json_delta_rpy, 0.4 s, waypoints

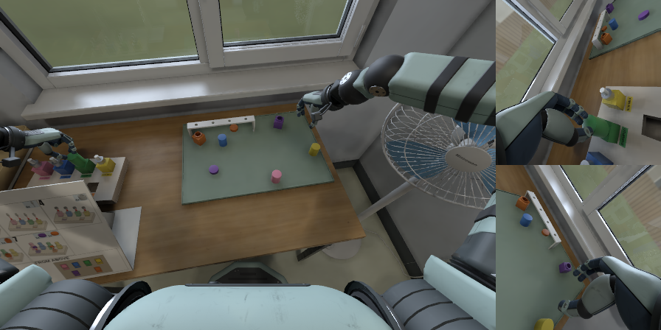R 577 -182 954, 1 0 -100, 91 41 1, 46, tips 12 10 104, 20 69 106, 5 69 105, -9 33 55. L 492 567 891, 0 -1 -100, -90 45 0, 13, tips 13 -25 105, 20 -50 106, 5 -50 106, -9 -34 55. Base. Head 0 57. Camera 124 2 1398, 54 0 -84, 0 -100 0

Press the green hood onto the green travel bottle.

{"right": {"position": {"x": 0.2, "y": 0.2, "z": -0.1}, "rotation": {"roll": 0.1, "pitch": 0.0, "yaw": 0.0}, "thumb": {"thumb_x": 0.1, "thumb_y": 0.2, "thumb_z": 0.0}, "index": {"index_x": 0.0, "index_y": 0.2, "index_z": 0.0}, "middle": {"middle_x": 0.0, "middle_y": 0.1, "middle_z": 0.0}, "ring": {"ring_x": 0.0, "ring_y": 0.4, "ring_z": -0.5}}, "left": {"position": {"x": -0.5, "y": 0.2, "z": -3.0}, "grip": 0.00, "thumb": {"thumb_x": 0.1, "thumb_y": -7.9, "thumb_z": 0.0}, "index": {"index_x": 0.0, "index_y": 7.6, "index_z": 0.1}, "middle": {"middle_x": 0.0, "middle_y": 7.9, "middle_z": 0.1}, "ring": {"ring_x": 0.0, "ring_y": 0.0, "ring_z": 0.1}}, "base": {"forward": 0.0, "left": 0.1, "turn_left": 0.0}}
